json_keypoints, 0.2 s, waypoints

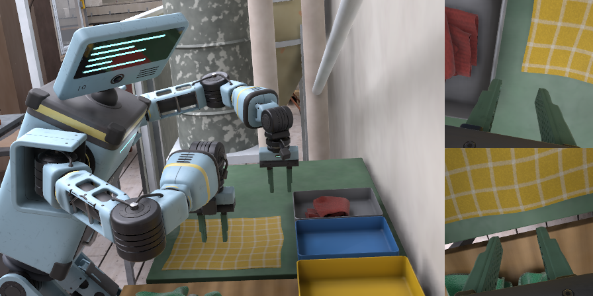R 410 -193 99, -1 0 -100, 100 -1 -1, 40. L 573 111 94, -1 1 -100, -100 1 1, 40. Base. Camera 599 -1442 720, -11 95 -30, 99 9 -9
{"right": {"points": [411.6, -193.2, 218.6, 380.0, -192.3, 99.0, 440.1, -193.0, 98.2]}, "left": {"points": [574.7, 110.2, 214.2, 543.3, 111.3, 94.6, 602.9, 110.4, 93.8]}, "base": [0.0, 0.0, 0.000]}

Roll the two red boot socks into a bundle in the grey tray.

{"right": {"points": [411.6, -193.4, 218.2, 379.9, -192.4, 98.6, 440.0, -193.2, 97.8]}, "left": {"points": [616.3, 108.0, 207.8, 589.8, 109.0, 87.1, 649.4, 108.6, 88.7]}}
